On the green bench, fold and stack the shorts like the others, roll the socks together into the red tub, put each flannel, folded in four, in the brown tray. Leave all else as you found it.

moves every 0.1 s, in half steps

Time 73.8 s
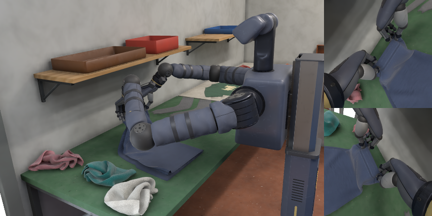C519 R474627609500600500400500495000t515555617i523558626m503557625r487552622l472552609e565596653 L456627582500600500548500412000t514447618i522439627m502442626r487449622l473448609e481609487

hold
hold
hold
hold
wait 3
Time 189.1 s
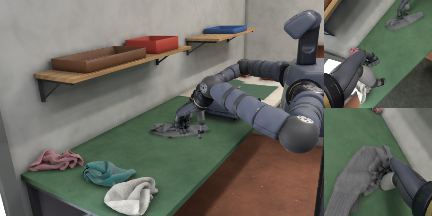C519 R521660635498600500401498485005t516542620i521561624m504564624r487563622l472565609e611595684 L524616511500600500565500424052t515487624i521420625m504420625r487419622l473417609e584587429

Rt500492503i500500501m500500501r500497500l500497500
Rt500494502i500501501
Rt500492502i500504501m500502501r500502500l500502500
Rt499490502i500506501m500504501r500506500l500506500
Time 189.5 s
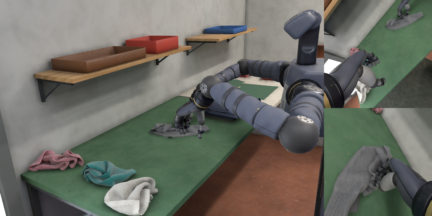C519 R521660635498600500401498485013t515534623i521561624m504564624r487562622l472564609e611595684 L524616511500600500565500424052t515487624i521420625m504420625r487419622l473417609e584587429

Rt499490502i500507501r500507500l500507500
Rt500491501i501507501m500504501
Rt500492501i501506501
Rt500493501m500503501
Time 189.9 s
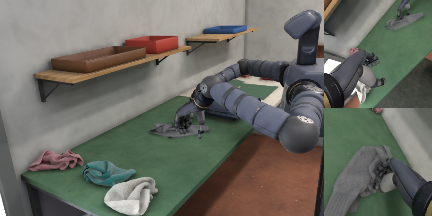C519 R521660635498600500401498485026t515527624i521569625m504567625r487568622l472570609e611595684 L524616511500600500565500424052t515487624i521420625m504420625r487419622l473417609e584587429

Rt500494501i500503501
Rt501503500i500498500m500501501r500495500l500495500
Rt502516496i499492498m500497499
Rt503526491i499486496m500494498
R500508500t503527490i499485496m500493498r500497500l500498500
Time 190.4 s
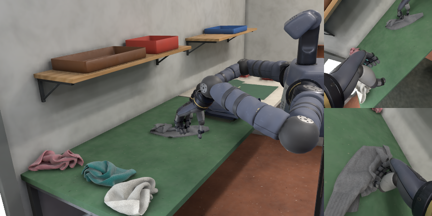C519 R522660635498600500401498485016t516534623i521565625m504566624r487564622l472566609e611595684 L524616511500600500565500424052t515487624i521420625m504420625r487419622l473417609e584587429

Rt503528486i500483494m500491498l500498500
R500506500t503521489i500484494r500497500l500497500
R500508500t502517492i499485495r500497500l500497500
Rt502511495i499487496r500496500l500496500
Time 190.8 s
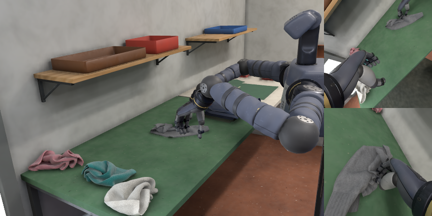C519 R522661636498600500401498485000t516548618i522561624m504559623r487561622l472563609e611595684 L524616511500600500565500424052t515487624i521420625m504420625r487419622l473417609e584587429

Rt501505499i499490497m500498500
R500510500t500500501i500492498m500499501r500497500l500497500
Rt500502500i499491498m500498500
Rl500498500
Rt502513494i499487495m501495498r500499500
Rt503521489i499482493m501493498r500499500
R502510500t505527484i499479491m501491497
Rt505528482i499477490m500491496r500499500
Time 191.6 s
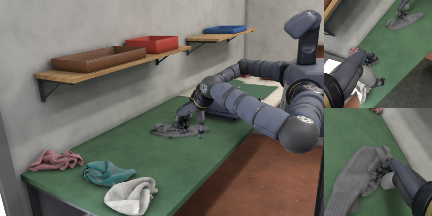C519 R521660636497600500401497485000t516547620i522560625m504558624r487556622l472558609e611595684 L524616511500600500565500424052t515487624i521420625m504420625r487419622l473417609e584587429

Rt505529482m500490496r500498500l500499500
R500508500i498476489l500498500
Ri503475489m502490496
Rt506529482r500499500
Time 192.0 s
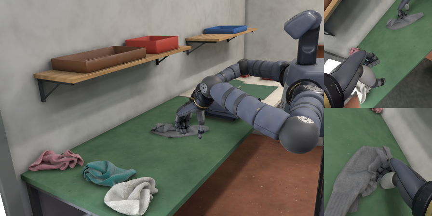C519 R521660636498600500401498485000t517549620i522561625m503556624r487554622l472556609e611595684 L524616511500600500565500424052t515487624i521420625m504420625r487419622l473417609e584587429

Ri497474488m501490495r500499500l501499500
hold
Rt503528481i496474489r500499500l500499500
Rl500499500
R500510500
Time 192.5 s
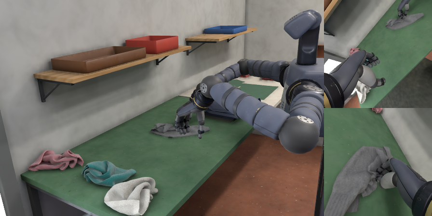C519 R522660635498600500401498485000t516549620i521560626m503555624r487553622l472555609e611595684 L524616511500600500565500424052t515487624i521420625m504420625r487419622l473417609e584587429

R500506500t505529481i498473488r500499500l500499500
R500492500m502490495
R500476500
R498466498m501489495
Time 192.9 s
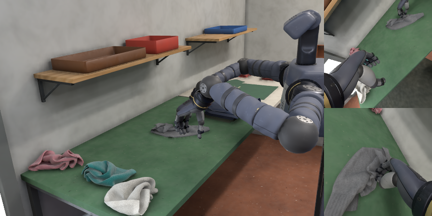C519 R522657635498600500401498485000t518549620i523560626m505556624r487552622l472554609e611594684 L524616511500600500565500424052t515487624i521420625m504420625r487419622l473417609e584587429

R497464495
R495468493
R492476488i496473488r500499500l500499500
R487484477t504530481
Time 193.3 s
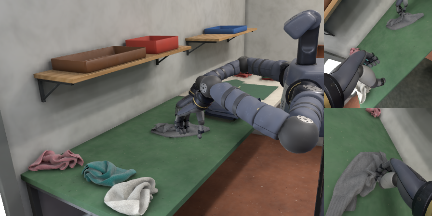C519 R521650634498600500401498485000t517549620i523560626m503555624r487551622l472553609e611592684 L524616511500600500565500424052t515487624i521420625m504420625r487419622l473417609e584587429

R482486463
R476488450t504531480i496472487m501489495e459484474
R474490443
R478494444
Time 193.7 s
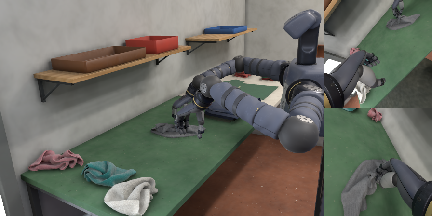C519 R516648623498600500401499485000t517550620i523561626m503554624r487551622l472553609e603590679 L524616511500600500565500424052t515487624i521420625m504420625r487419622l473417609e584587429

R486498454r500499500l500499500
R501506469
R516514483
R526524492
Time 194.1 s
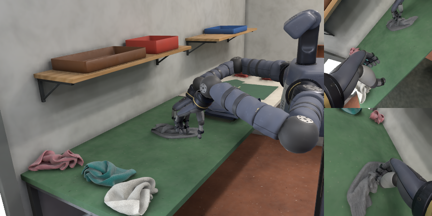C519 R517649617498600500401498485000t517550620i523561626m503554624r487550622l472552609e599591676 L524616511500600500565500424052t515487624i521420625m504420625r487419622l473417609e584587429

R531532497
R530530503
R529524507
R529520508
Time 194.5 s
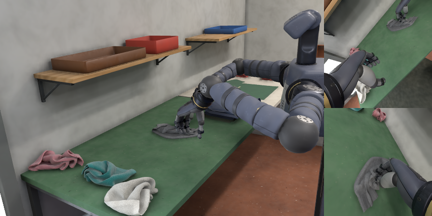C519 R523654618498600500401498485000t517550620i523561626m503554624r487550622l472552609e603594679 L524616511500600500565500424052t515487624i521420625m504420625r487419622l473417609e584587429

R525516510
R513510507
hold
hold
